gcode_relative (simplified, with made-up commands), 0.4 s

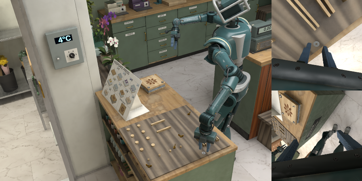R 526 -94 1069, -16 55 -82, 19 -80 -57, 110. L -101 735 907, 1 0 -100, -100 -5 -1, 32. Base. Camera -494 1814 2034, 51 -67 -54, -82 -56 -9

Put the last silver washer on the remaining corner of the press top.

T2 G91 G1 X0.4 Y0.6 Z-22.5
